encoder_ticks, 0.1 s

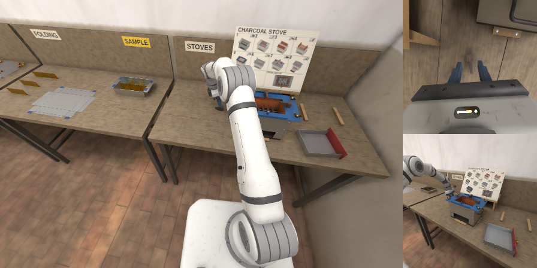R joints -16 55 63 -21 66 -74, 737 117 63, 4 -33 -94, -99 -15 1, 36. Torso joints 469. Base. Camera -1 158 674, 62 6 -78, 10 -100 0
1867,2677,2765,1811,2800,1209,36,469,0,0,2048

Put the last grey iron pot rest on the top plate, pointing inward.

1866,2675,2779,1799,2782,1205,36,469,0,0,2048
